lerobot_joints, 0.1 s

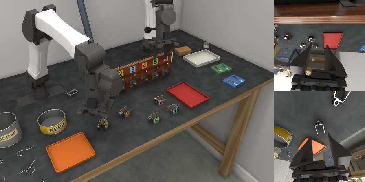R joints 20 25 84 69 97 61, 402 -159 71, 6 -10 -99, 66 75 -3, 52. L joints 24 -9 105 66 90 11, 297 185 154, 28 -12 -95, 24 97 -5, 44. Camera 1024 -394 645, -68 43 -59, 54 84 -1
{"right_j1.pos": 19.5, "right_j2.pos": 25.3, "right_j3.pos": 84.0, "right_j4.pos": 69.1, "right_j5.pos": 96.6, "right_j6.pos": 60.9, "right_grip.pos": 69, "left_j1.pos": 24.5, "left_j2.pos": -8.7, "left_j3.pos": 104.8, "left_j4.pos": 66.2, "left_j5.pos": 90.5, "left_j6.pos": 10.8, "left_grip.pos": 59}

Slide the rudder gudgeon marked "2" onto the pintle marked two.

{"right_j1.pos": 19.5, "right_j2.pos": 25.7, "right_j3.pos": 83.4, "right_j4.pos": 69.8, "right_j5.pos": 96.6, "right_j6.pos": 60.6, "right_grip.pos": 69, "left_j1.pos": 19.3, "left_j2.pos": -11.3, "left_j3.pos": 106.3, "left_j4.pos": 67.1, "left_j5.pos": 90.3, "left_j6.pos": 3.8, "left_grip.pos": 59}
